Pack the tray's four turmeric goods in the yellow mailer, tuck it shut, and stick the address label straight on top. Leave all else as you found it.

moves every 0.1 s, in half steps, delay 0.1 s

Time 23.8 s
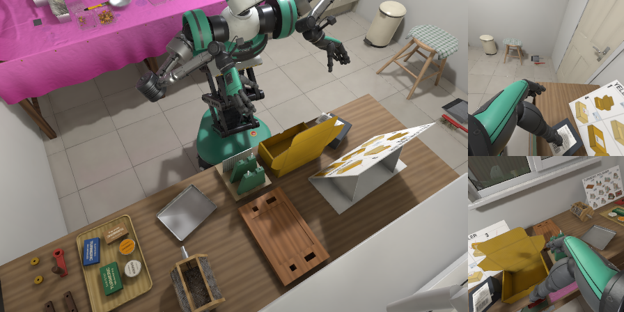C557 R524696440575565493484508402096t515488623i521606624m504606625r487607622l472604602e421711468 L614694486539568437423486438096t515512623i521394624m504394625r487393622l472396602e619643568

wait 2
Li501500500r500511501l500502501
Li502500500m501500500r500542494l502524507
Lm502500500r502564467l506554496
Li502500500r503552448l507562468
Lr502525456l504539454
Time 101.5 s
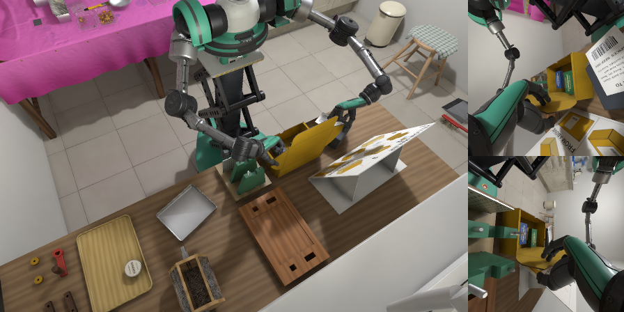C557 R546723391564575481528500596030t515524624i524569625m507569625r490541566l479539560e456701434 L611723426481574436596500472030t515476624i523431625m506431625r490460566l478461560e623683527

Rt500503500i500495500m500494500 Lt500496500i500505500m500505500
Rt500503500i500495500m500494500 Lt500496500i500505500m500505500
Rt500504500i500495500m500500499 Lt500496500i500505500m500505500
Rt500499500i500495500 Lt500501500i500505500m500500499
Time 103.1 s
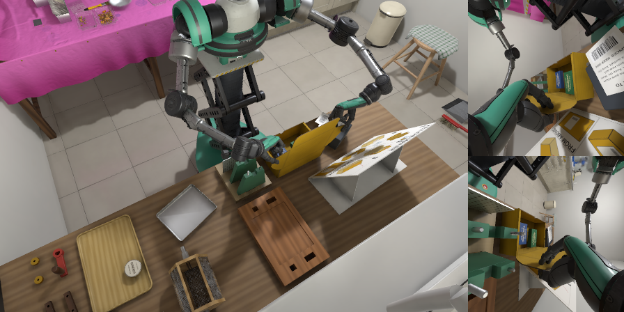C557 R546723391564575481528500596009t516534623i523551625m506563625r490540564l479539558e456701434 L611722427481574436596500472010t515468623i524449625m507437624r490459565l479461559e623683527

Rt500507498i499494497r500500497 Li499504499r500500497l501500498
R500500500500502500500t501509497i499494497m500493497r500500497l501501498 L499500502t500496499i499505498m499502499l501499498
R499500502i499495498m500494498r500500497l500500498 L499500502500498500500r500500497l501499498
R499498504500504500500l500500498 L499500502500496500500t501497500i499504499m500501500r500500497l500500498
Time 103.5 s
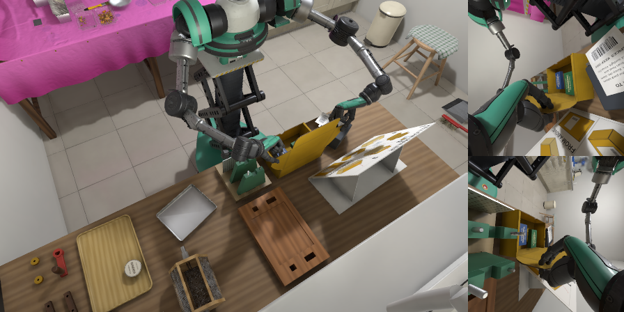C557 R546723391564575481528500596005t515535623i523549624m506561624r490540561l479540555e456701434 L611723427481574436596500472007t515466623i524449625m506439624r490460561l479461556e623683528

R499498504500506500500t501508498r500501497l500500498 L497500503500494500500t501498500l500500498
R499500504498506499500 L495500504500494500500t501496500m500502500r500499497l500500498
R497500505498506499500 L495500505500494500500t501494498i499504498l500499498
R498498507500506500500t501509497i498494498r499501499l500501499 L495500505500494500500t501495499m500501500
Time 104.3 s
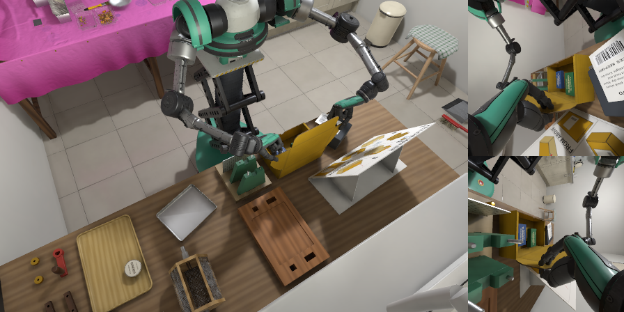C557 R545723393563574476535500594004t515535623i523549624m506560624r490541557l479541552e451703436 L610722428486574435598500479006t515466623i524451625m506439624r490458557l479459552e625683533

R501498502500504500500 L498498501500496500500t501494499
R502498506500510500500 L494498502500490500500
R501500512500516500500 L489500505499484498500
R501500520500526500500 L482500511499474498500t501492498
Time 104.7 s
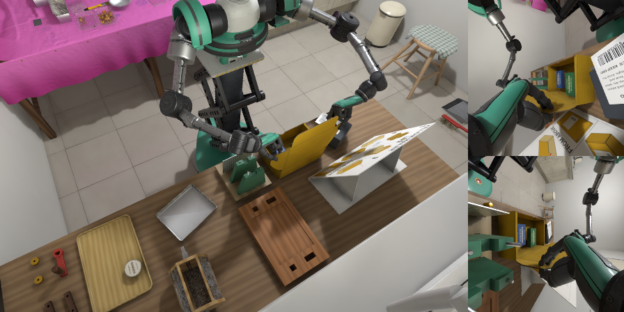C557 R545723394561575474539500592004t515535623i522548624m506560624r490542556l478542551e450703436 L610723428488574434598501483005t515466623i523451624m506440624r490457556l478458551e625683534

R503498526498532501500 L477500513500468500500t502491497m500502499
R506498528498536501500 L474498511500464500500t502489496i499505498m500502499
R507498527499536498500 L474498509500464500500t502490497
R511500526499536498500t501511497m500499500r500501499 L472500506500464500500t501490497i499505499m500502500
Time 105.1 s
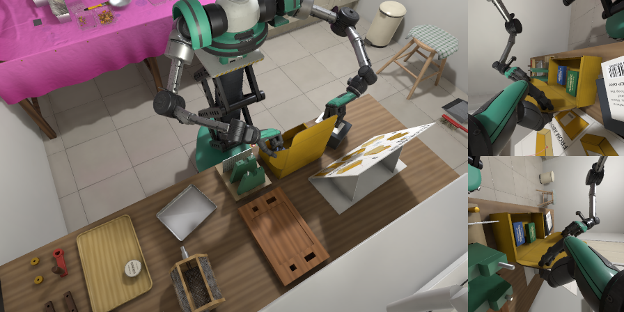C557 R545723398553575461558501581003t515535623i522548624m506558623r490542556l478542551e442707440 L606723431503575434600500505003t515465623i523452624m506443623r490457556l478458551e627682544

R513500523499536498500m500498499 L471500502500464500500
R515500523499536498500i499495498m500498500 L471500500498464499500t501488497i498505498
R517500524498536499500i499494498 L471500500498464499500i498506498m500502500
R517500524497536497500 L471502500498464499500t502486496e503488503
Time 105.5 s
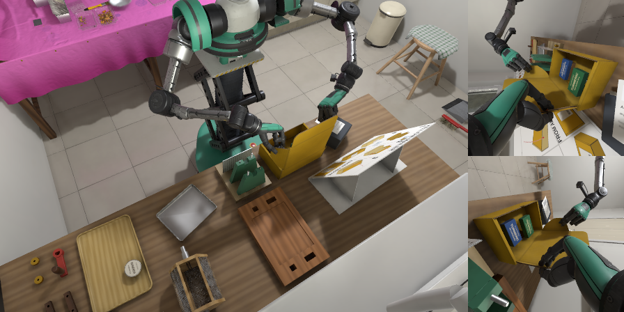C557 R547723402542574448578500563001t515535623i522548624m506555622r490543556l478542551e438709444 L602723431522574437595499531002t515466624i523453624m506444623r490457556l478458551e628679549

R517502524496536495500t501511497m500499500 L471504500496466499500t502487496e501494498
R517506524495536495500i498493498 L471506500493466498500
R515508525490534494500t501512497m500499500 L469508502491466496500
R512512530487532491500 L469512507484468496500
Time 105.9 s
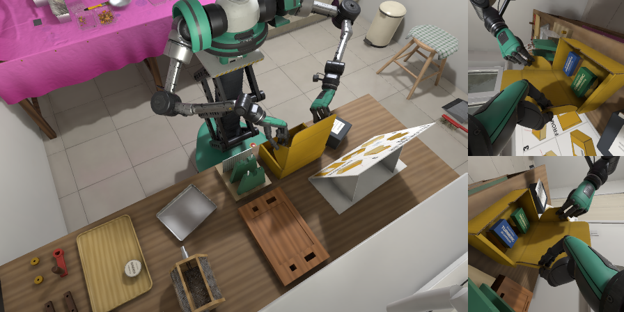C557 R550724406528572436592500540001t515535623i523548625m506554623r490543556l478542551e439713447 L597723432538572442584500555001t515465624i523453625m506446623r490457556l478458551e628678549

R509518533484528488500i498493497 L470518510479472493500
R499526535477520486500 L472526520474478489500
R490532538470512483500 L474532528469486486500
R483540538469504484500 L477538531469494484500
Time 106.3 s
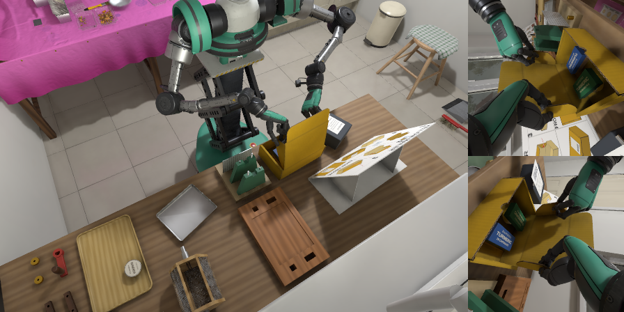C557 R551727412520561424598495521001t515535624i523548625m506553623r490543556l478542551e440722457 L591726434553561441571505570001t514465624i523452625m506446623r490457556l478458551e626688551

R482544534467498484500 L480544533468500482500
R481548530467496486500 L486548533470504481500
R481550528466492489500 L490550532471508479500e478534539
R480550524467488493500 L495550528475512478500
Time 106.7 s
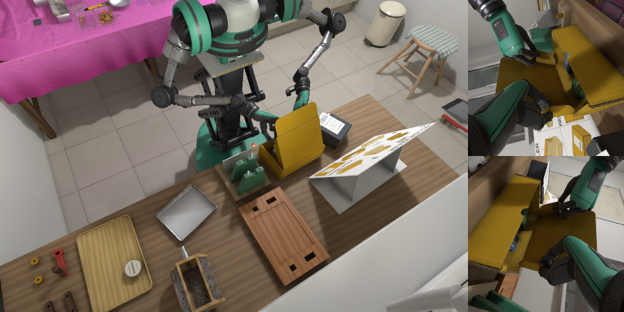C557 R547734418526539412597487523001t515535624i523548625m506553623r490543556l478542551e431727475 L587734441560539430572513568001t514465624i523452625m506446623r490457556l478458551e621698560

R480548518470486496500 L498548523479514477500
R484538511475486499500 L501540518484512480500
R489526505484488502500 L503528512492512486500
R495500497498490507500 L507506504505510495500
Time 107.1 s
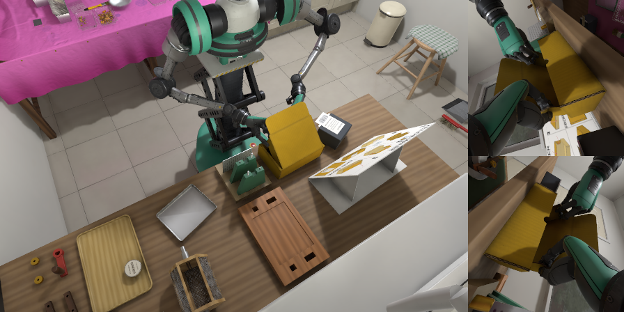C557 R543742422536518408593489534001t515535624i523549625m506553623r490543556l478542551e426729490 L587742445557518420580511559000t514464624i523452625m506446623r490457556l478458551e618702566

R500478492510492512500 L512484497516508500500t504488497i497509497m500501500
R504460484519490516500 L514466490526508505500
R504454478524490520500 L517458485529510509500
R502462479522492521500t500510497i498491496 L515462486527508509500
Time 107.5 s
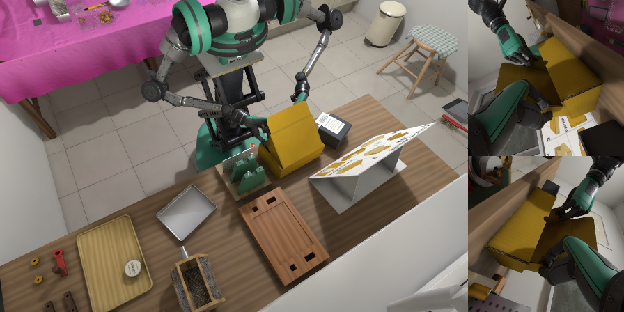C557 R543739421541525412591494541000t515536624i523549625m506553623r490543556l478542551e420721473 L588739445552525418584505554000t514464624i523452625m506447623r490457556l478458551e621696567

R502474485516494514500t500506498i499494497 L512472490521506507500t503490497i499507497
R500484492510496508500t500502499i499498499 L509486495511504503500t501497499i500502499
R499492498t500499500i499500500m500501500 Lt500501500i499500500m500499500
Rt500498500i499500500m500502500 L502500501t499502500i499499500m500498500
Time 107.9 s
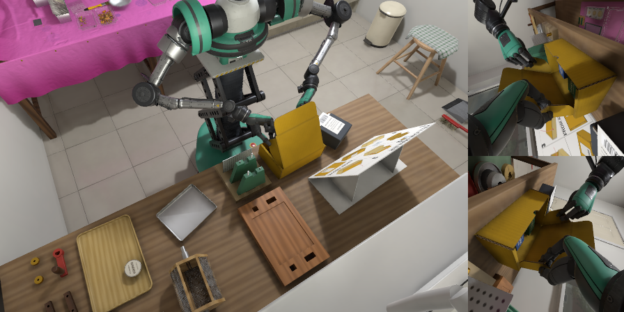C557 R544734418541540418589499545000t516536624i524550625m506553623r490543556l478542551e419708455 L590734443546539420586501550000t515464624i524452625m506447623r490457556l478458551e625686564

Rt500497500i499500499m500502500 Lt499502500i500497501m500497500
Rt500496500i499501499m500503500 Lt500502500i500496501m500497500
Rt500494501i500509501m500506501r500499502l500499501 Lt500505500i501491501m500494501r500501501l500501501
Rt500496500i500512499 Lt501504500i500484499m500494502r500503503
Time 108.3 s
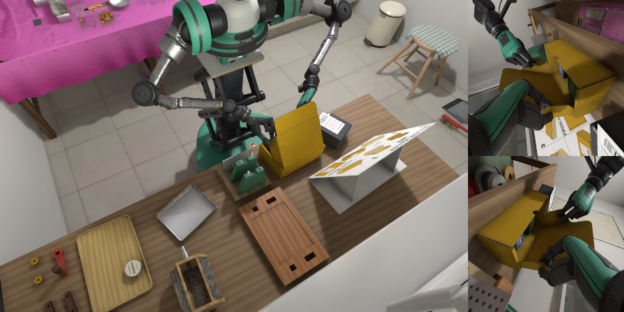C557 R544734418541540418589499545006t515534624i523553626m506556623r490543556l478542551e419708454 L590734443546540420586501550005t514467624i523450626m506444623r490457556l478458551e625686564

Rt500499501i501511500m500505502r500499505l501498505 Lt501502500i501482498m500495502r500502506l500502505
Ri501505499r500499504l501499504 Li501489499r500501504l500501504
Ri501501500r500499507l501498504 Li501498500m500498501r500500503l501502504
Rl500499504 Lr500500502l501501504
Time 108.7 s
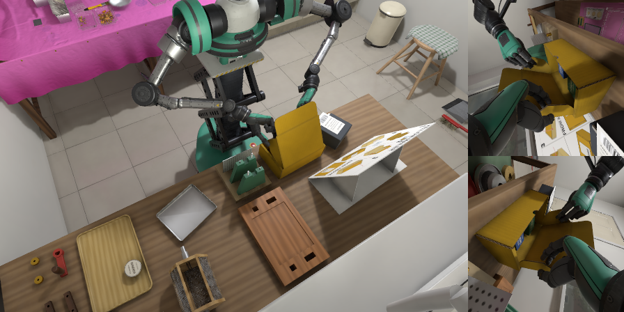C557 R544734418541540418589499545018t515530625i523564625m506562625r490541560l479540555e419708454 L590734443546540421586501550019t515470624i523434625m506438625r490460561l478460555e625686564

Rm500501500r500499504l500500504 Lr500500502l501500504
Rr500500502 Lr500500502
Lr500500502
Lr500500502
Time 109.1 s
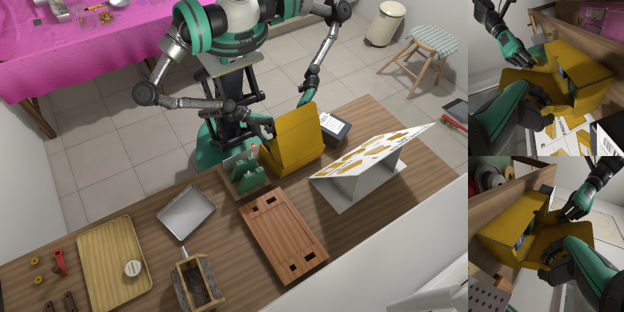C557 R544734418541540418589499545018t515531625i524564625m506563625r490540566l479539559e419708454 L590734443546540421586501550019t515470624i524437625m506437625r490460564l479461559e625686564

Lr500500502
R499498502 L499498502
R490490515 L490490517
R476482525 L487480535501500502500
R459474524501500502500 L502474551503500503500
R444472514505500503500t500497499i500502500m500502500 L524472556507498504500t500497500i500503500m500503500
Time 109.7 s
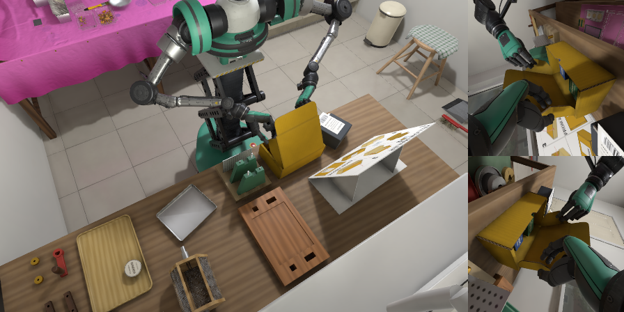C557 R541732420541540418589499545018t515531625i524564625m506563625r490540566l479539559e416706455 L589732446546540421586502550019t515470624i524437625m506437625r490460566l479461560e625684567

R433468490513500503500t500493499i500506500m500506500 L557470542510494506500t500495500i500505500m500505500
R432464471520502505500 L583472521511488509500i500506500m500505500
R457456481527502501500t500496500 L584474483510478512500t500496500i500506500m500505500
R488448501532504497500 L571474447508470512500t500496500i500506500m500505500
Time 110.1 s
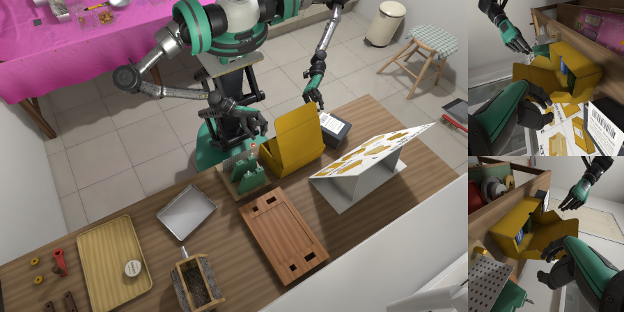C557 R527725419540548422590497544027t515526624i524568625m506568625r490540566l479539559e405687455 L600726456547547425584502554010t515466624i524441626m506441625r490460566l479461560e624671578

R508444512536504494500 L551482430511470516500t500496500i500506500m500505500
R513444517535504492500 L539490429514474521500t500496500i500505500m500505500
R514446519535504492500 L525500433518482526500t500496500m500504500e513516428
R514446521535504492500 L515508440519488530500t500496500e511504428
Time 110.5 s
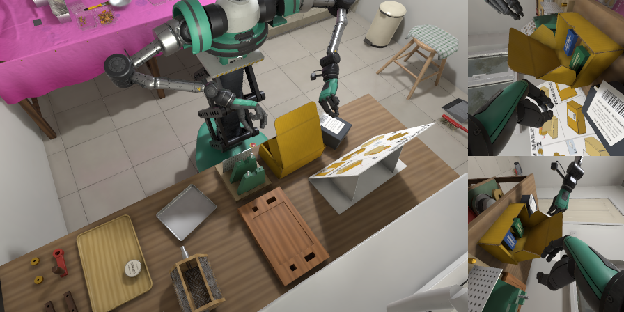C557 R527714421540565435590483539030t515524624i524570625m506569625r490540566l479539559e403677452 L612722444554559440570507571000t515462624i524448626m506447626r490460566l479461560e627676568

R516444520535506492500 L508512446519492530500t500499499i499502499
R518442520535508492500 L505518451519496532500t500495498i499504498m500503498r500500499l500500499
R521442517535510490500 L502518454520498534500t501490496i498506498m499506497r500500497l500500497
R525442516532512489500 L498520457518500534500t501490497i499504498l501500497
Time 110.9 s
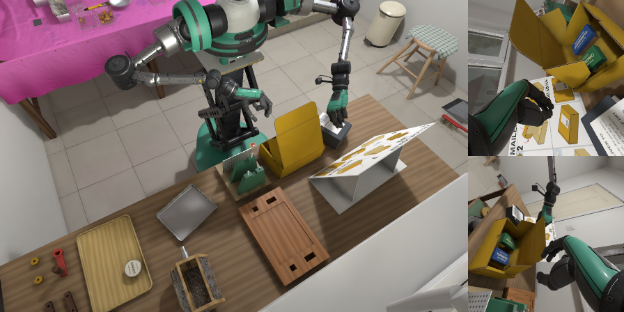C557 R531703426541578452591469529030t515524624i524570625m506569625r490540566l479539559e406677450 L615726432542578453563512577000t515460624i524450625m506449625r490460566l479461559e629677553

R528440513528516490500e538524471 L494524456517500533500t500497499i499501499m500502499r500500497
R534438509526522491500 L492530455517502533500r500500497l500500498
R539444506519528493500 L487534454518506534500l500500498
R544452500513532494500 L479542454515508533500r500499498l500499498
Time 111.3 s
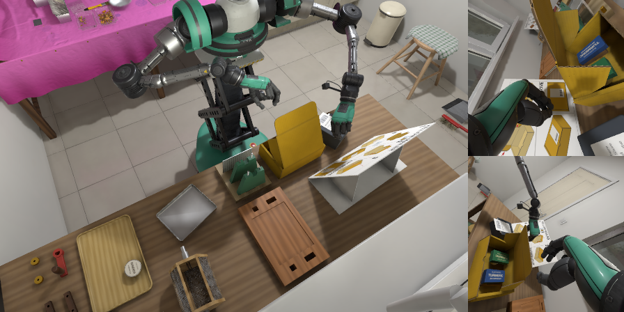C557 R537690430542584465591459510030t515524624i524570625m506569625r490540566l479539559e414683443 L613732422521591465560516578000t515459624i523450625m506450625r490460562l479461556e628678539

R545462498507534494500 L466550451513512532500i500502500
R543472498504534491500 L458558452510516530500
R540488503505534486500 L448564454507520527500
R539502508505532482500 L443566458504522524500
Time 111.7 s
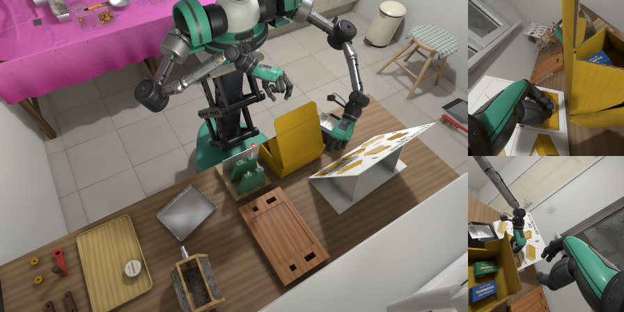C557 R546682430537585462588455485030t515524624i524570625m506569625r490540566l479539559e433691434 L605743412495597475562523575000t515459624i524450625m507450625r490459560l479460554e620688523

R537514513504528478500 L452554468500518516500
R533526514505524474500 L467538478501512510500
R530534517507522471500 L485520490500506506500
R526540520507520471500 L495506497
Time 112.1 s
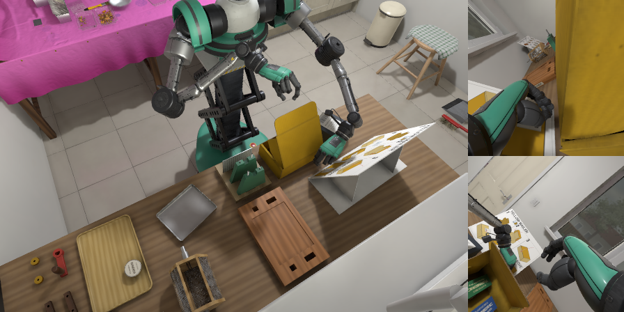C557 R554685431541580457574443465030t515524624i524570625m506569625r490540566l479539559e445700435 L594755405478595479568530566000t515459624i524450625m507450625r490459560l479460554e607696508

R527542522504518470500
R527544522504518470500
R526546520506518469500e515554546
R524544518507518471500
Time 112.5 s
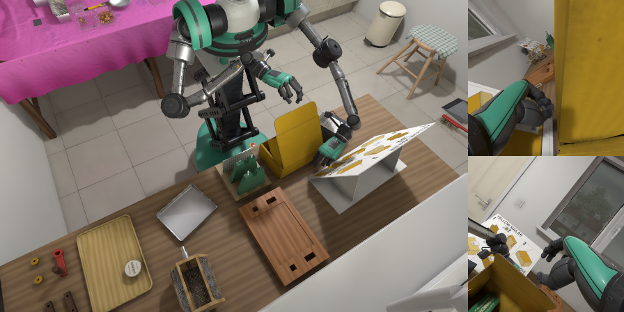C557 R561693436552572455554431452030t515524624i524570625m506569625r490540566l479539559e449713444 L594755405477595478568532566000t515459624i524450625m507450625r490459560l479460554e606696507

R519536516504514476500
R514526513502510483500
R508512506
R502504501501502498500
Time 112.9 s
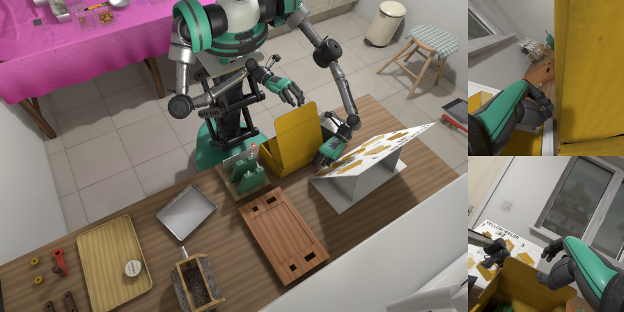C557 R565701439560564451536425445030t515524624i524570625m506569625r490540566l479539560e452722452 L594755405477595478568532566000t515459624i524450625m507450625r490459560l479460554e606696507

hold
hold
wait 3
R498498501
hold
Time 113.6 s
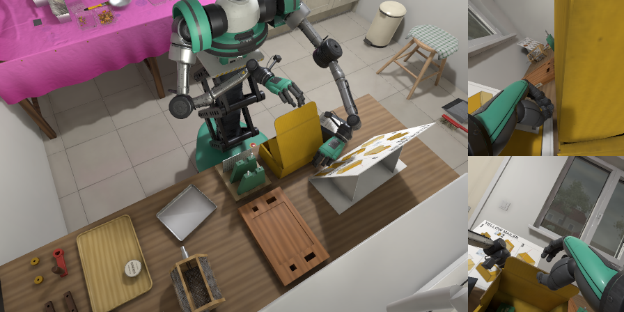C557 R566701440560564451534425444030t515524624i524570625m506569625r490540566l479539559e452722453 L594755405477595478568532566000t515459624i524450625m507450625r490459560l479460554e606696507

R500498500
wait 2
R501508498 L492500510502502499500
R503516495498502499500 L485500521
R506524492 L486500523499502498500
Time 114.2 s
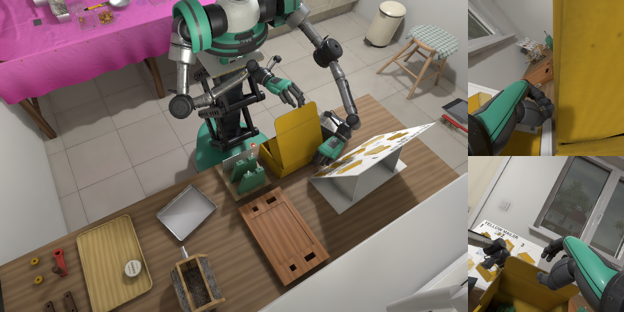C557 R566702439560564451534425444030t515524624i524570625m506569625r490540566l479539559e452722453 L593756406477595479569531565000t515459624i524450625m507450625r490459560l479460554e606696508

R509526487 L489498520
R509524487 L490500515500502500500
R507520488 L492500510
Lt501494499i499503499m499503499r499499501l500500501
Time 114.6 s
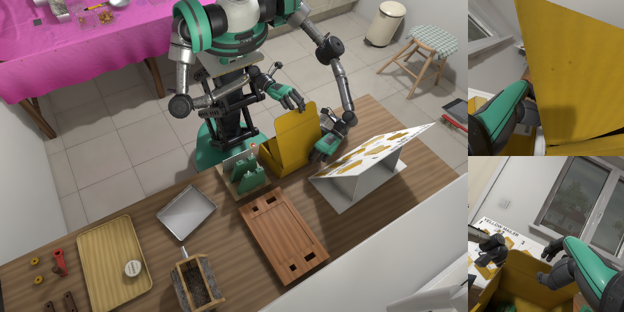C557 R568708437560563450533424444030t515524624i524570625m506569625r490540566l479539559e451723454 L590756410478595479570531564000t515459624i524450625m507450625r490459560l479460554e610697513

R499502498 Lt501489497i498505498m499505498r499499499l500500499
Lt501491497i499504498m499504498r500499498l500499498
Rt500504500i500496500m500496500
Lr500499497l500499498
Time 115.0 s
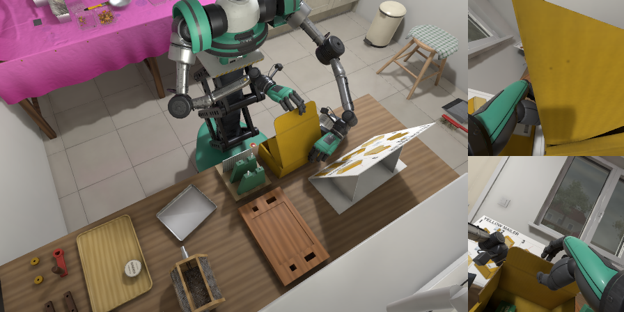C557 R568709436560563450533424444030t515524624i524570625m506569625r490540566l479539559e451723454 L590756410478595479570531564000t515458624i523451625m506450625r490458559l478459553e610698514

R500500500t500504500i500496500m500496500 Ll500500498
Rt500504500i500496500m500496500 Lt501490496i498505498m500505497
Ri500496500m500496500 Lt502488496i498506498m500506497r500499499l500500499
Rt500503500i500496500m500496500 Lt502486494i498507497m500507496
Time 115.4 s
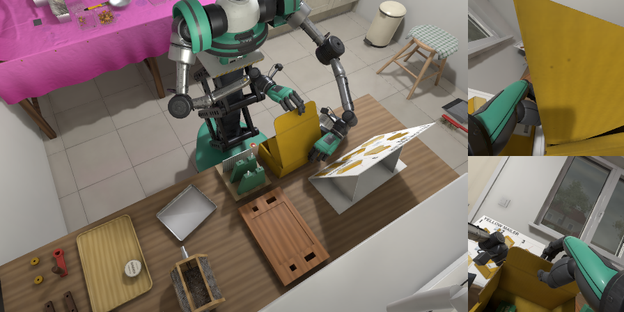C557 R568709436560563450533424444019t515530624i524564625m506564625r490540566l479539559e451723454 L590756410477595479570531564000t515457623i523450625m506451625r490458557l478459551e610698514

Rt500503500i500496500m500496500 Lt502484494i498508497
Rt499503500i500496500m500496500 Lt501491497i499505498m499504498
Rt499503500i500495500m500496500 Lt501492497m499504498
Rt500504500i500495500m500496500 Lt501490496m499505497
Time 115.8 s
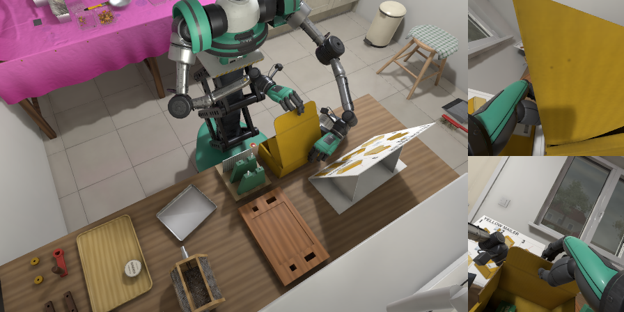C557 R568709436560563450533424444011t515533624i524559625m506559625r490540566l479539559e451723454 L590756410477595479570531564000t515457624i524451625m506451625r490457556l478458551e610698514

Rt500504500i500495500m500496500 Lt501488495i497506497m499506497
Rt500504500i500495500m500496500 Lt502486494i497507497m499507496
Rt500504500i500495500m500495500 Lt502484493i497508496m499508495
Rt500504500i500497500 Lt503482492i497510496m500509495
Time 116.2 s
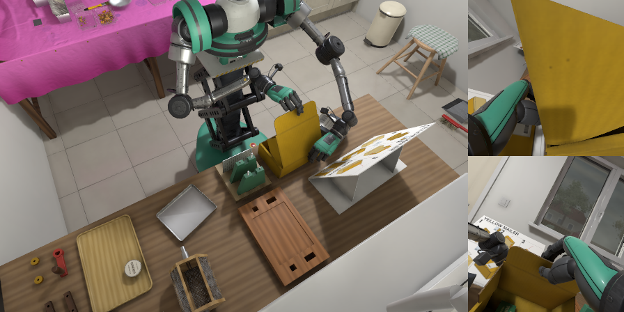C557 R568709436560563450533424444002t515537624i524554626m506554625r490540566l479539559e451723454 L590756410477595479570531564000t515456623i523450625m505451624r490457556l478458551e610698514

Rt501506497i499496498m500498498l500500499 Lt502490496i499506497m500505497r499499498l500499498
Rt502514494i498493496m500495496r500500497l500500497 Lt500499500i500502500m501500500
Rt502521491i497490495m499492495l501500497 Lt500501500i501501500r499500500l501500501
Rt502520492r500500497 Lr500501503l501501503
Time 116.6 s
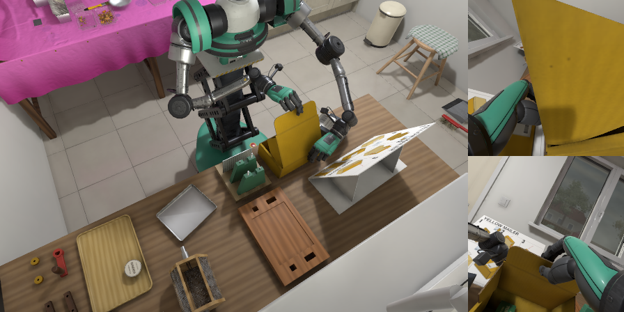C557 R568709436560563450533424444000t515539623i524553625m506552624r490540564l478539558e451723454 L590756410477595479570531564000t515457623i524449626m506450625r489456555l478457549e610698514

R499500504498500499500t502519493r500500497l501501498 Lm499501500r500502504l501502504
R496506509493500496500t502518493l501500498 Lt500498499
R493512512488500493500i497490496r500500497l500500498e483502507 Lr500501502l501501502
R492518515485500490500r500500497l500500498e480502510
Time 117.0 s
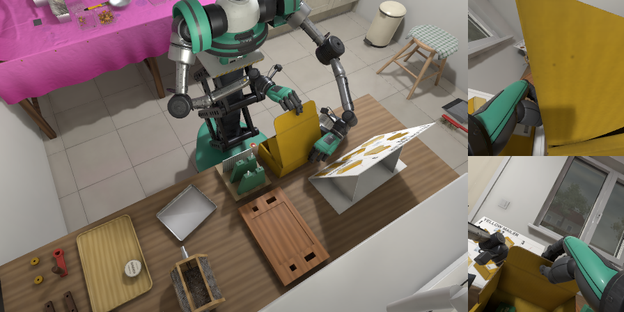C557 R567709437561560448532421447000t515540623i524553625m505552624r491540561l479540555e450723455 L590756410477595479570531564000t515459624i524451625m505451625r490458559l478460553e610698514

R491522513480500489500 Lr500500501
R491528513478500487500r500501497l500501498 Lm501500500l500500501
R494534508475500486500
R497538503473502485500
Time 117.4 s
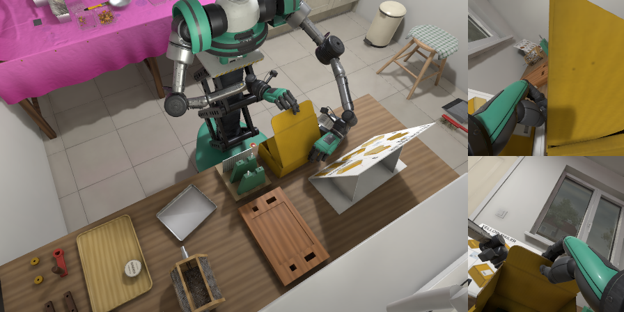C557 R565713440566545440524412459000t515540623i523553625m505553625r491541558l479540553e445724458 L590755411478595479570531564000t515459624i524452625m506451625r490458560l478460554e610697514

R500542500471502485500t502516493i498488495r499501499l500501499 Lt501495498i499501499m500502499r500501501
R503546495469500484500t501514494m500490494l500501499 Lt502487495i498504498m499505497r500501500
R507550488469500484500t502515494i498487495m500490495r499501499 Lt503480492i497508496m499509495r500500498l501499499
R510550483469500484500 Ll501499498
